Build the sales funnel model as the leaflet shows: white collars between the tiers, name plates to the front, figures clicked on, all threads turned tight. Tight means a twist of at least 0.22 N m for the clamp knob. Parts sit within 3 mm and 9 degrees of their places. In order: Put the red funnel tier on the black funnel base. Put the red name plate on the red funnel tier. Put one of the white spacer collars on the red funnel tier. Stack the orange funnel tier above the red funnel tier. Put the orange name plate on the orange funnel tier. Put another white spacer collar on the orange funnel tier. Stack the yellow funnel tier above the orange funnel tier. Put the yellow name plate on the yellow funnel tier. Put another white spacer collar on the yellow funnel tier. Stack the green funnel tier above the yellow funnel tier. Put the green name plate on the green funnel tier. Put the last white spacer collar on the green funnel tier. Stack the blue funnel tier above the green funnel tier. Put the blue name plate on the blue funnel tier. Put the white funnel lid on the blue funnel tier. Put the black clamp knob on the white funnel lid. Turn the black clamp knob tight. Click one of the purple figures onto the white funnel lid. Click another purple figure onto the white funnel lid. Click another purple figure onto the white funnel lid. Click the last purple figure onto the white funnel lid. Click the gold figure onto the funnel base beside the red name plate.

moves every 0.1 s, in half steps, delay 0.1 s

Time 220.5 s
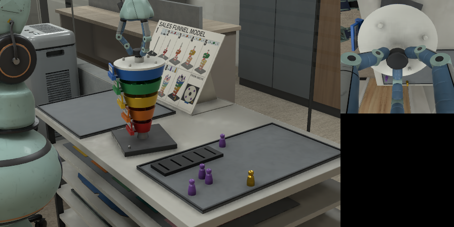C520 R476580602500600499600500497028t500478645i519511646m481512646e419475552

R501498499500590500500
R501498499500596500500
R501498499500596500500i465482474m532479476
R500498500500598500500
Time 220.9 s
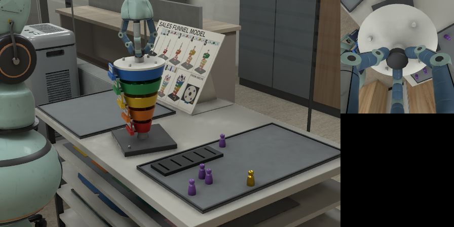C520 R476580602499600500578500437028t500478645i519511646m481512646e419475553

R500498500500600500500
R500498500500598500500
R500498500500594500500
R500498500500580500500
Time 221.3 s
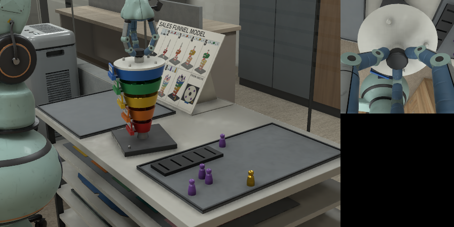C520 R476580602499600500516500401028t500478645i519511646m481512646e419475552

R500498500500560500500
R500498500500534500500
hold
hold
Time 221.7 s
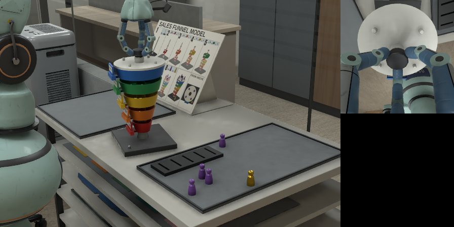C520 R476580602499600500479500402028t500478645i519511646m481512646e419475552

hold
hold
R500498500500502500500
R500496500
hold
Rt500527485i464483473m531477475
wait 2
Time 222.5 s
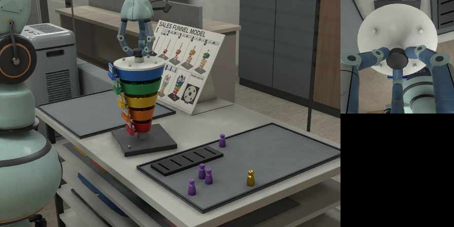C520 R476580602499600500479500402028t500478645i519511646m481512646e419475552

Rt500514494i480490489m518488490
Rt500501500i500499500m501500500
Rt500498500i502501500m499501500
R500498500500496500500t500496500i503502500m497502500
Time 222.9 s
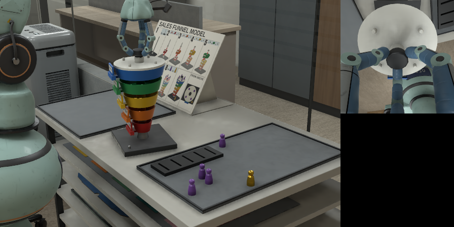C520 R476579602499600500479500402032t500476646i521512647m479513647e419475552

R500498500500476500500t500495500i505503500m496502500
R500500500500452500500t500494500i505503500m495502500
R500500500500426500500t500497500i504502500
R499500499500406500500m498500500
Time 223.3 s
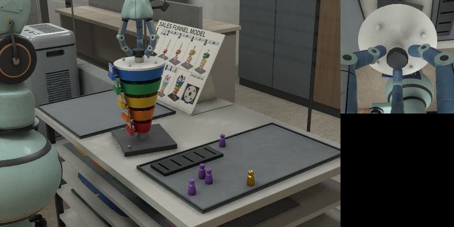C520 R476579602499600500513500401043t500470646i526515647m475515646e419475552

R500500500500398500500
R500500500500396500500
R500500500500394500500t500500501
R500500500500396500500
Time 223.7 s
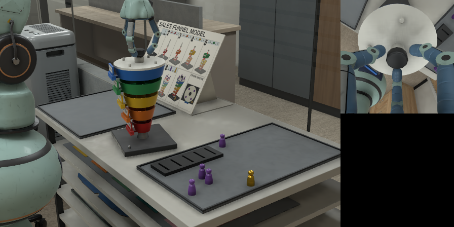C520 R476579602500600500579500439044t500471646i526515647m474515646e418475552

R500500500500398500500
R500500500500396500500
R500500500500394500500
R500500500500396500500
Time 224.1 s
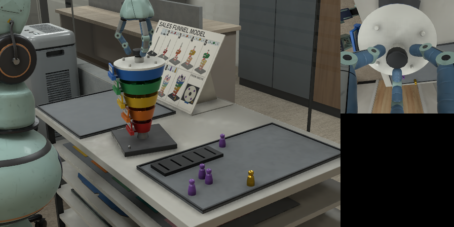C520 R476579602500600500599500512044t500470647i526515647m474515646e418475552

R500500500500396500500
R500500500500396500500
R500500500500396500500
R500500500500398500500
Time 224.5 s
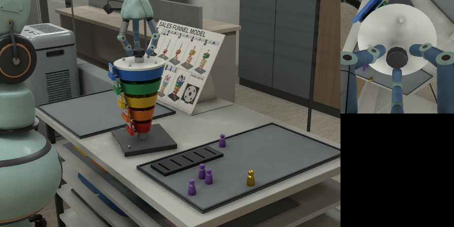C520 R476579602500600500562500578044t500470647i526515647m474515646e418475552

R500500500499414499500
R500500500499436499500
R500500500500466500500
hold
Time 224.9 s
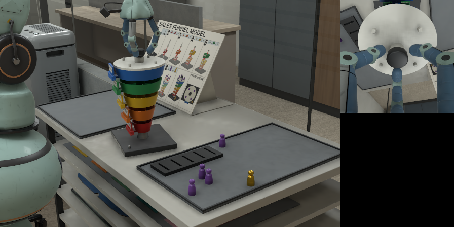C520 R476579602501600500519500598044t500470647i526515647m474515646e418475552

hold
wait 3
R500502500
hold
hold
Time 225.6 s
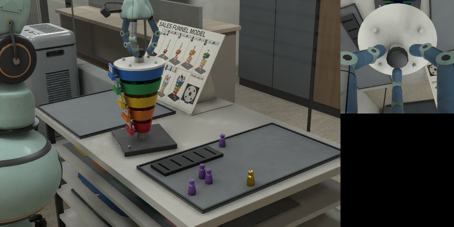C520 R476579602501600500519500598044t500470647i526515647m474515646e418475552

hold
Rt500506500i495498500m504498500
hold
Rt500506500i495497500m504498500
R500500500500504500500t500506500i495497500m504498500
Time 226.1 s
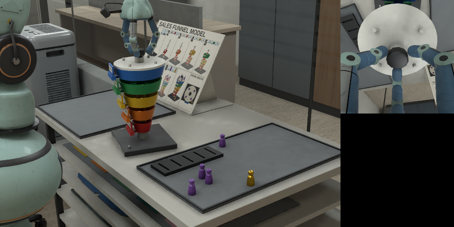C520 R476579602501600500519500598035t500475647i522513647m477513646e418475552

R500500500500526500500t500501499i496497500m504498500
R500500500500552500500i500499500m504498500
R499502501500580500500t500508497i492496497m506496498
R499502501500600500500t500520492i477489488m519488489
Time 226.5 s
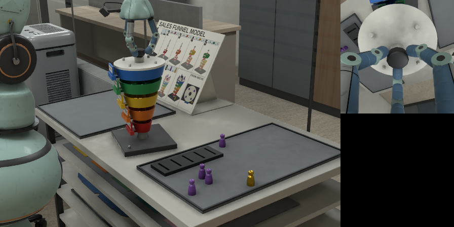C520 R476580602501600500553500585032t500476647i522511647m480513647e418475552

R500500500500610500500t500529485i466483477m530481478
R501500501500610500500t500529485i466484477m529479478
R501498501500592500500t500530483i463483474m530476476
R501498501500570500500i462485474m528475477
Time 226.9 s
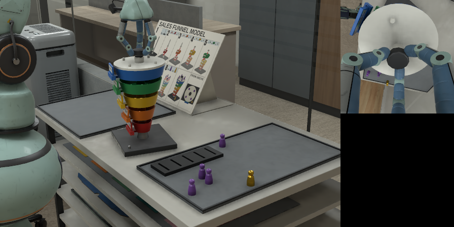C520 R476580602500600499597500526028t500479646i522508646m484515645e419475552

R501498501500540500500
Ri461486474m527474477
hold
R501498501501502499500i461487474m526473477
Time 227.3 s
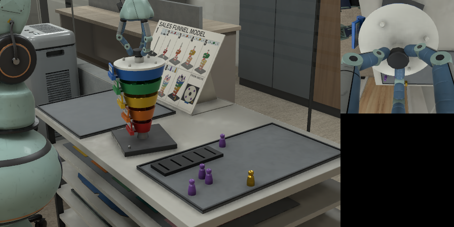C520 R476580602499600499600501509028t500479646i522508646m484514645e419475553

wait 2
Rt500523488i471487482m524481483
R501498501t500508497i489496496m508492496
Rt500499500i501500500m499501500
Rt500497500i502502500m497501500
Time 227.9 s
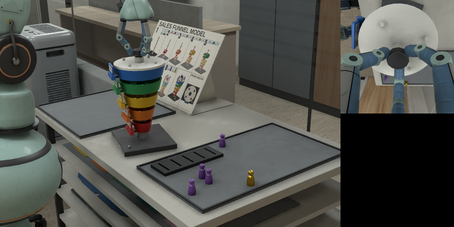C520 R476580602500600499600500509030t500478647i522509646m483514646e419475552

Rt500496500i504503500m496502500
Rt500493499i504505500m493502500
Rt500493499i503505500m493501500
Rt500496500i501503500m495499501
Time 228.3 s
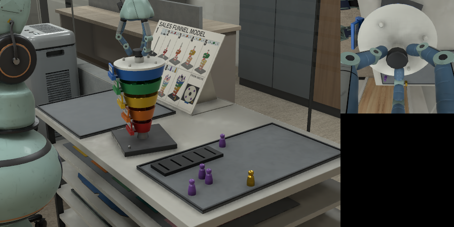C520 R476580602500600499600500508041t500472646i526512647m478516646e418475552

Rt500499500
Rt500501500i499501500
Rt500501500
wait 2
R501476501t500504500i496498500m504497500
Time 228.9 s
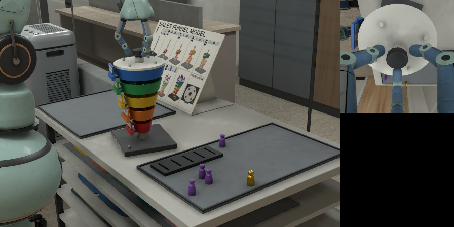C520 R476580602500600499600500508044t500470646i526515647m474515647e418475552

R510452499
R545450488500502500500t500501500i499499500m501499500
R585464477500504500500t500507498i490494496m510494496
R612482472500506500500t500500501i499499500m502499500
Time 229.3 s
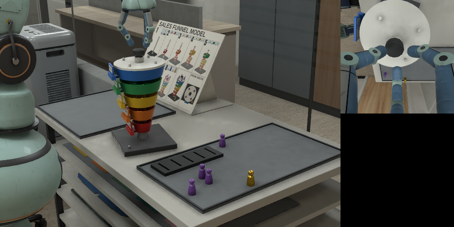C520 R483571600500600500600500507038t500473646i523514647m477513647e420476553

R617500470500508500500t500507498i491495497m510495496
R610534471499508499500t500498501i504502502m496502502
R596566474499508499500i503502501
R578594481499506499500t500497501
